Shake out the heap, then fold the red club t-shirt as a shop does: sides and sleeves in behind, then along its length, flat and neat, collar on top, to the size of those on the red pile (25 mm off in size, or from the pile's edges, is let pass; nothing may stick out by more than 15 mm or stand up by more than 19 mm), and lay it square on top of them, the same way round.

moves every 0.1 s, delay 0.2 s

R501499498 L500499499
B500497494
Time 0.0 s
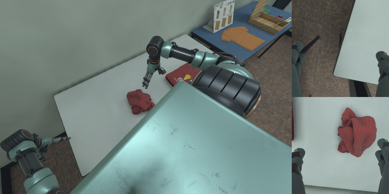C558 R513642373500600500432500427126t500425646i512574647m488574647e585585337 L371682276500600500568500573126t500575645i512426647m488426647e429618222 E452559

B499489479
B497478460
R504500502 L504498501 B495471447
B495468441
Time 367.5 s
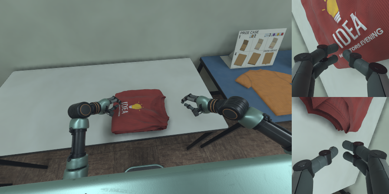C553 R557633339454570555454428553008t500487645i512512646m488512647e632584244 L459646346545569557457572446007t500513646i512488646m488489646e438629237 E494554

hold
hold
L502499485500504500500
L505499470500507500500
L506499462500509500500
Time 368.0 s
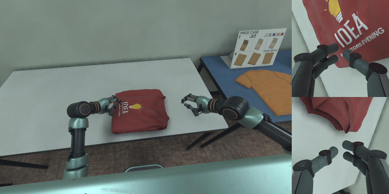C553 R557633339454570555454428553008t500487645i512512646m488512647e632584244 L458645346545569557457572446007t500513646i512488646m488489646e438629237 E494554

L506499461500509500500
L506499463500509500500
L506499463500509500500
L507499463499509500500
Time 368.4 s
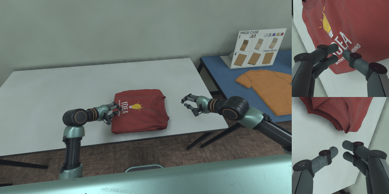C553 R557633339454570555454428553008t500487645i512512646m488512647e632584244 L461645332551569551451572451007t500513646i512488646m488489646e435629227 E494554

L506499465499509500500
L504499477500506500500
hold
hold
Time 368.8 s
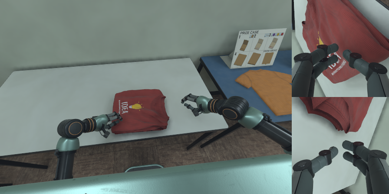C553 R557633339454570555454428553008t500487645i512512646m488512647e632585244 L464645319556570545446572456007t500513646i512488646m488489646e431627216 E494554

hold
hold
hold
L499502498
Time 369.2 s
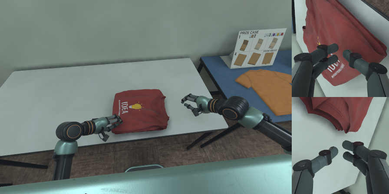C553 R557633339454570555454428553008t500487645i512512646m488512647e632585244 L464645315557570543444572458007t500513646i512488646m488489646e430626214 E494554

L499504499
L499506499
L500506499
L500506499
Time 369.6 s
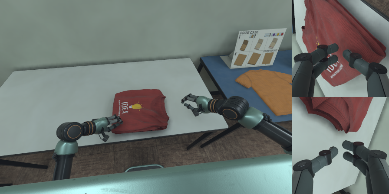C553 R557633339454570555454428553008t500487645i512512646m488512647e632585244 L464646316557570543444572458007t500513646i512488646m488489646e430626214 E494554

L500505499
L499505499
L499505499
L499505499
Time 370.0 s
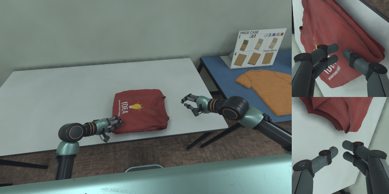C553 R557633339454570555454428553008t500487645i512512646m488512647e632585244 L464649315557570543444572458007t500513646i512488646m488489646e431626213 E494554

L500505499
L500505499
L499505499
L499506499
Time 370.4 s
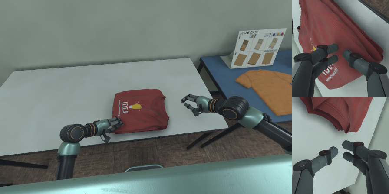C553 R557633339454570555454428553008t500487645i512512646m488512647e632585244 L464651315557570543444572458007t500513646i512488646m488489646e431626212 E494554

L499506499
L500505499
L500505499
L499506499t500501500
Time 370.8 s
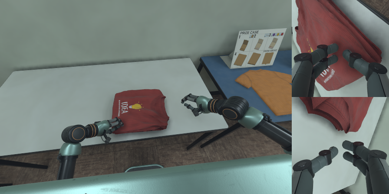C553 R557633339454570555454428553008t500487645i512512646m488512647e632585244 L464654315557570543444572458007t500513646i512488646m488489646e432626212 E494554

L499506499
L499505499
L500505499
L500505499
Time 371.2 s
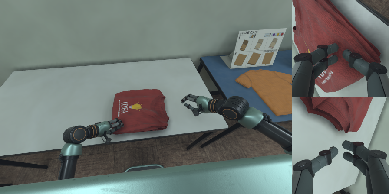C553 R557633339454570555454428553008t500487645i512512646m488512647e632585244 L464656315557570543444572458007t500513645i512488646m488489646e432626211 E494554

L499501499
L499496499t500502500
L499494499
L500494500
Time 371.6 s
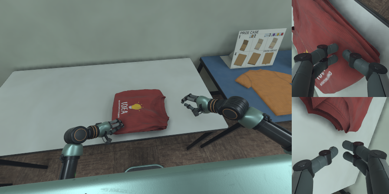C553 R557633339454570555454428553008t500487645i512512646m488512647e632585244 L464657315557570543444572458007t500512645i512488646m488489646e433626211 E494554

L500493500
L500492499
L499493499
L499494499t500499500
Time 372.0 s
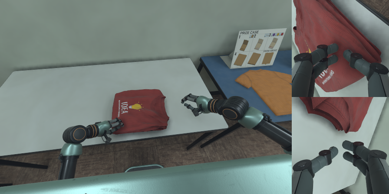C553 R557633339454570555454428553008t500487645i512512646m488512647e632585244 L464655315557570543444572458008t500514645i512488646m488489646e433626212 E494554

L499493499
L499493499
L500493499
L500494499
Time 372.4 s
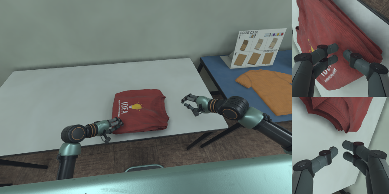C553 R557633339454570555454428553008t500487645i512512646m488512647e632585244 L464653315557570543444572458008t500513645i512488646m488489646e432626212 E494554

L500493500
L499493500
L499493499
L499493499
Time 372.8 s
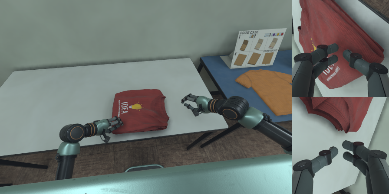C553 R557633339454570555454428553008t500487645i512512646m488512647e632585244 L464650315557570543444572458007t500513645i512488646m488489646e431626212 E494554

L500493499
L500494499
L500493499
L499493499
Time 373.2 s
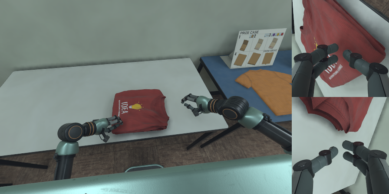C553 R557633339454570555454428553008t500487645i512512646m488512647e632584244 L464648315557570543444572458007t500513645i512488646m488489646e430626213 E494554

L499494499
hold
hold
L500499499
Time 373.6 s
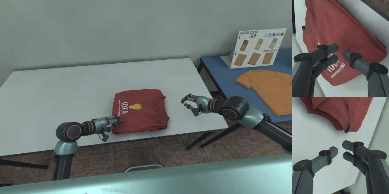C553 R557633339454570555454428553008t500487645i512512646m488512647e632584244 L464645315557570543444572458007t500513645i512488646m488489646e430626214 E494554

B499494498
B498481494
B497465490
B496452487
B494446485
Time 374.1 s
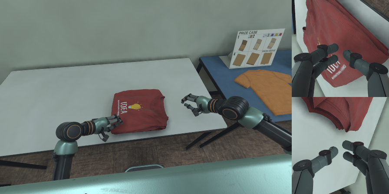C553 R558633339454570555454429553008t500487645i512512646m488512647e634585244 L465645315558569543445572458007t500513645i512488646m488489646e432626214 E494554

B494446484
B495454486
B497466490
B498484495
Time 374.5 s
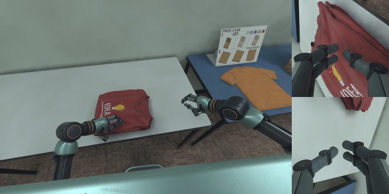C553 R556633339454570555455428553008t500487645i512512646m488512647e630584244 L464645315557570543444571458007t500513645i512488646m488489646e428626213 E494554

hold
hold
hold
hold
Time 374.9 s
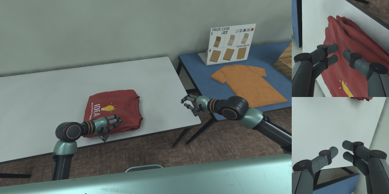C553 R556633339453570555455428553008t500487645i512512646m488512647e630585244 L463645315557570543444571458007t500513645i512488646m488489646e427626213 E494554

hold
hold
hold
hold
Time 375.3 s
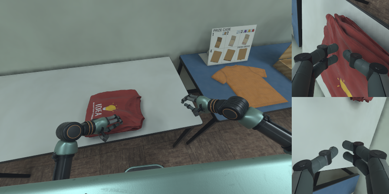C553 R557633339454570555454428553008t500487645i512512646m488512647e632585244 L464645315557570543444572458007t500513645i512488646m488489646e430626214 E494554

hold
hold
L499499500500505500500
L498499501500511500500
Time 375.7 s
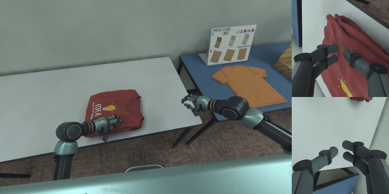C553 R557633339454570555454428553008t500487645i512512646m488512647e632584244 L464645315557570543444572458007t500513645i512488646m488489646e430626214 E494554

L497499502500514500500
L496499501500513499500
L497499501500513499500
L498499501500512500500
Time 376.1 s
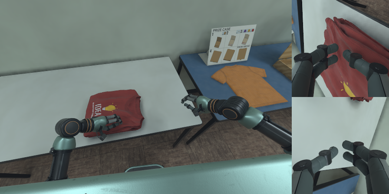C553 R557633339454570555454428553008t500487645i512512646m488512647e632584244 L464645316561570537440572464007t500513645i512488646m488489646e425626219 E494554

L499499500500508500500
hold
hold
hold
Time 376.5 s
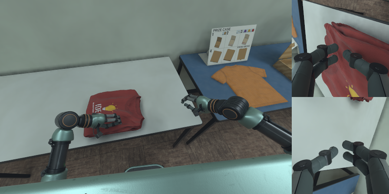C553 R557633339454570555454428553008t500487645i512512646m488512647e632584244 L463645316567569526435572475007t500513645i512488646m488489646e421626225 E494554

hold
L499500500
L500502500
L500504499
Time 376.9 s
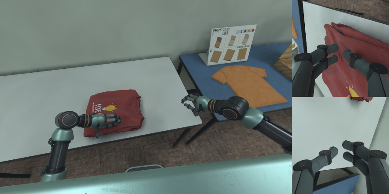C553 R557633339454570555454428553008t500487645i512512646m488512647e632584244 L463645316568569525435572476007t500513645i512488646m488489646e421626225 E494554

L500505498
L499506498
L499505499
L500505500
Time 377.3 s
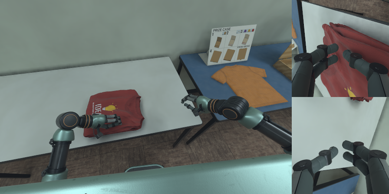C553 R557633339454570555454428553008t500487645i512512646m488512647e632584244 L463647316568569525435572475007t500513645i512488646m488489646e421626225 E494554

L500505500
L500506499
L499505498
L499505499
